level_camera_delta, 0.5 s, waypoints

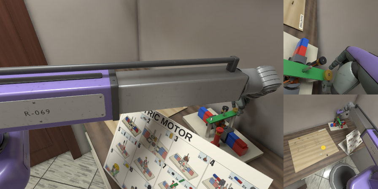R 376 451 534, 17 98 -1, 7 0 100, 16, tips 15 23 122, 14 72 123, 6 37 87, -9 31 78, -18 32 70. Base. Camera 584, -2 57 82, 100 3 0

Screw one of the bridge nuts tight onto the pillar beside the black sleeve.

R500499500500500501484t501514497i502485498m500499498r500499498l500500499 B500500500
